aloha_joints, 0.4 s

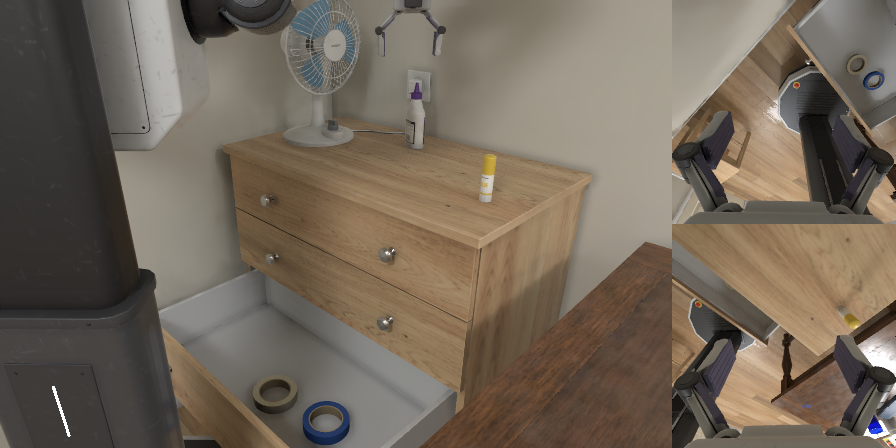R joints 170 57 114 -63 -68 22, 423 -484 1141, 0 0 -100, 0 -100 0, 96. L joints 144 0 126 0 -18 0, 447 247 1049, 0 0 -100, 0 -100 0, 96. Torso joints 759. Camera -649 -374 1274, 90 4 -43, 3 -100 -2
[2.507, 0.001, 2.192, -0.002, -0.314, 0.001, 1.00, 2.967, 1.000, 1.988, -1.106, -1.185, 0.377, 1.00, 0.759]

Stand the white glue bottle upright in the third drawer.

[2.505, 0.001, 2.189, -0.004, -0.316, 0.003, 1.00, 2.836, 0.934, 1.889, -1.073, -1.005, 0.278, 1.00, 0.759]
